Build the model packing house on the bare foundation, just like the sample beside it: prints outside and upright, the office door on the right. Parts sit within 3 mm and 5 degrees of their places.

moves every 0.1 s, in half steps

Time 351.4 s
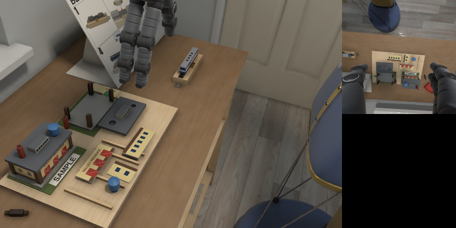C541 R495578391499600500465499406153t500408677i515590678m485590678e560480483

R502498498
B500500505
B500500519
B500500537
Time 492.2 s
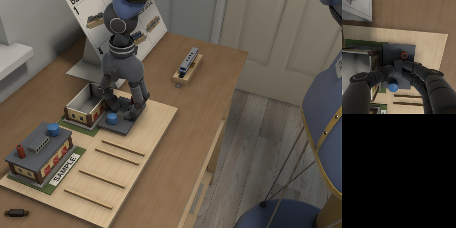C541 R475648428499600499594501465021t500475676i515518678m485518678e523512515

Ri500496500m500499500
Rt500503499i500499499m500499499
Rt500509497i500496498m500496498
Rt500514496i500493497m500492497
R502492498t500513496i500491497m500491497
R502476498
R502466498i500490497m500490497
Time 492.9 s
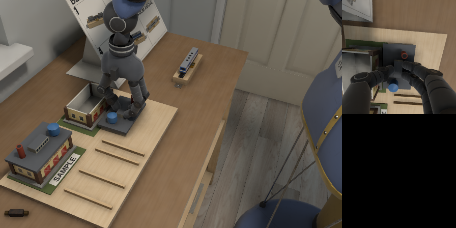C541 R475647428499600499594501465017t500477676i515517677m485517677e524512515

R502468498
R502476498
R502484498
R502488498
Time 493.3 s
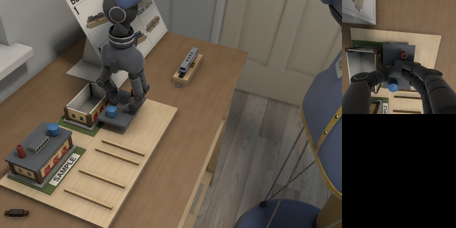C541 R475642428499600499594501465017t500477676i515516678m485516678e526509516

R502492498
hold
hold
R500480498
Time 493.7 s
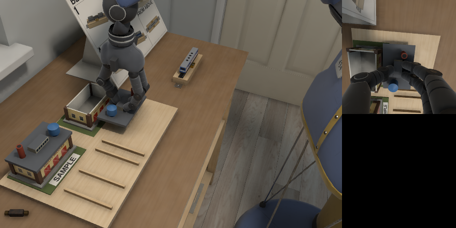C541 R475641428499600499594501465017t500477676i515516678m485516678e526509516

R500460498500496500500e516478497
R498436498500480500500
R492426499502460500500
R484442501502438500500
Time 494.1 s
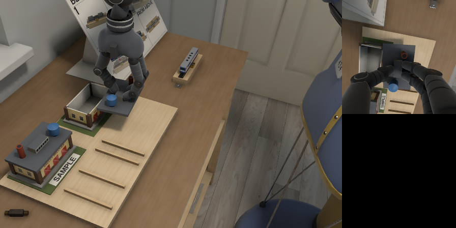C541 R474630428498600499598501479017t500477676i515516678m485516678e531502515

R480470501500422498500e514472477
R478490502500416498500e508476473
R476496502502414500500e506480472
R480496503502414502500e506482472
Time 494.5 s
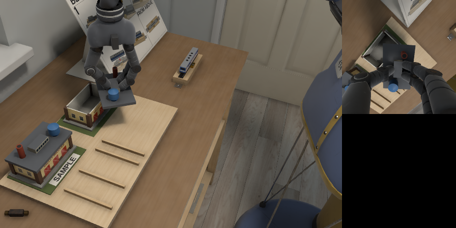C541 R470627429500600500595500530017t500477676i515516678m485516678e534496509

R480496503500414500500e506482472
R478494502500414500500e506482470
R478496502500416500500e504484470
R478498502500416502500e504484468
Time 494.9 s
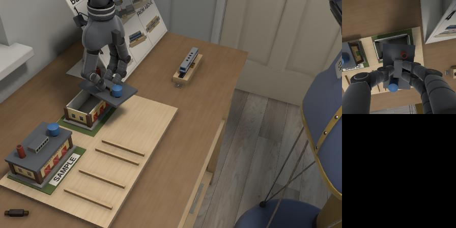C541 R465626430499600500559500581017t500477676i515516678m485516678e536491502

R478496502500414502500e506484468
R480496503500414500500e507484466
R480496503500414500500
R478496502500416500500
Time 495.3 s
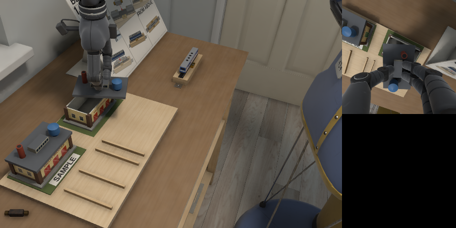C541 R460626431499600500492500600017t500477676i515516678m485516678e538487495

R480496503500414500500
R480496503500414502500
R480496503500416502500
R480496503500420502500e491506485
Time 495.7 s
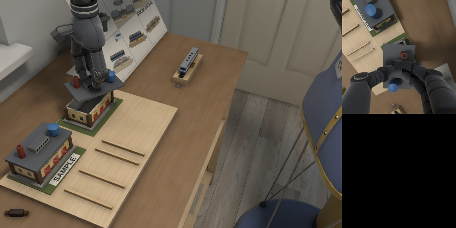C541 R455626431498600500441499581017t500477676i515516678m485516678e539484488

R482500501502426500500e477524512
R486510501500442500500e468536526
R490522501500460500500e468536522
R496522500500478502500e475528512
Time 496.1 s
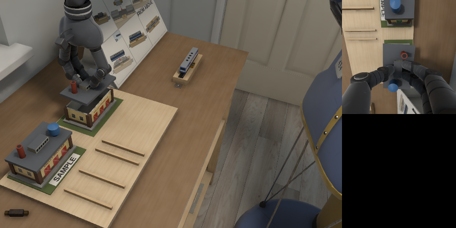C541 R451629432498600500409498542017t500477676i515516678m485516678e535489491

R500518496e482520503
R502510496502498500500e488514497
R502506496e490512497
R502504498500500500500e492508499
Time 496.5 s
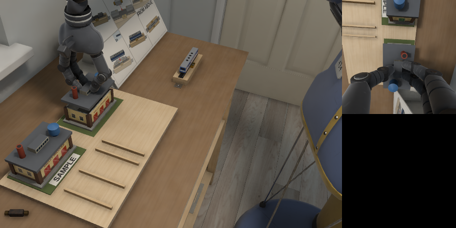C541 R451632432498600501407498538017t500477676i515516678m485516678e533491492

hold
hold
hold
R500506498
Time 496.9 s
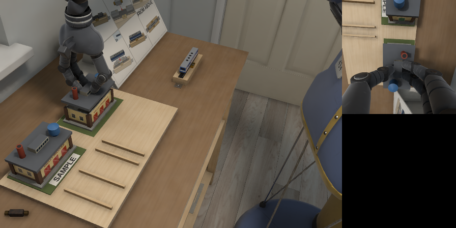C541 R451633432498600500408498538017t500477676i515516678m485516678e533491492

R498516498498500498500
R498518498
R500512498
R502506498
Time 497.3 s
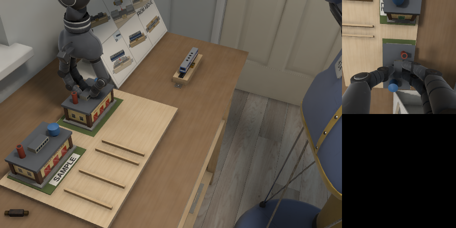C541 R450636432499600499408499538017t500477676i515516678m485516678e531494492

R502504498
R502504498
hold
R502500498
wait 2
Rt500506498i500495498m500495498
R502498498t500501500i500499500m500499500
Rt500498500i500502500m500502500
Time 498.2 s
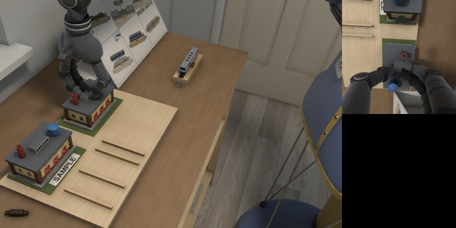C541 R450637432499600499408499538019t500476676i515517678m485517678e530494492

R502494498t500497500i500503500m500503500
R502482498t500496500i500504500m500504500
R504464498t500492500i500511500m500511500
R510446495t500484500i500519500m500519500
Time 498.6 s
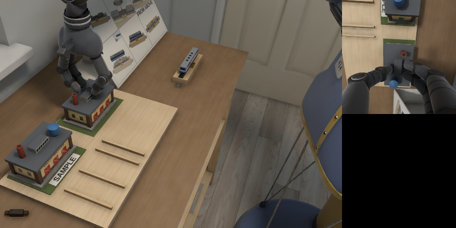C541 R451633432499600499408499538032t500470676i515524678m485524678e532492493

R521436490t500478500i500525500m500525500
R546442481t500479500i500524500m500523500
R570452473t500488500i500516500m500516500
R587460466
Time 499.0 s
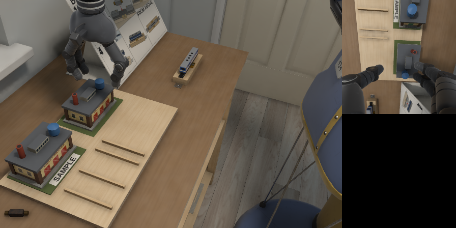C541 R462622428498600499407499538078t500448676i515549678m485549678e540485494

R591464465500500498500
R587466464
R579470468e530476502
R562476475
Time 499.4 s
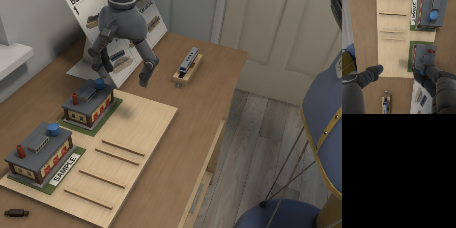C541 R479615421498600500408499538080t500448676i515550678m485550678e548478496

R548482479
R531488486
R519492491
R513494493
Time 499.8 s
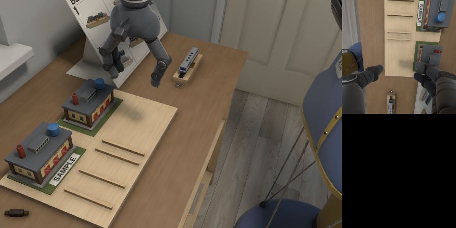C541 R485613419499600499408499538080t500448676i515550678m485550678e551476497

R510494495
hold
R504496498
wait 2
R502498496
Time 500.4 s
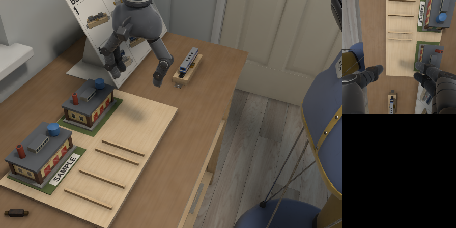C541 R486613419499600499408500538080t500448676i515550678m485550678e552475497

hold
hold
hold
hold
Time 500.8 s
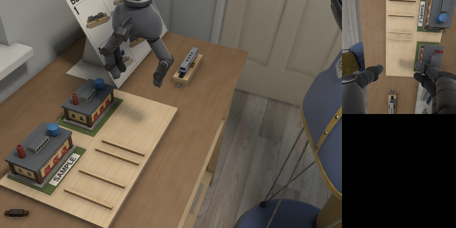C541 R486613419499600499408500538080t500448676i515550678m485550678e552475497

hold
hold
hold
hold
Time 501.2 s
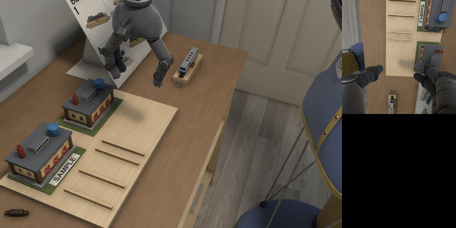C541 R486613419499600499408500538080t500448676i515550678m485550678e552475497

done
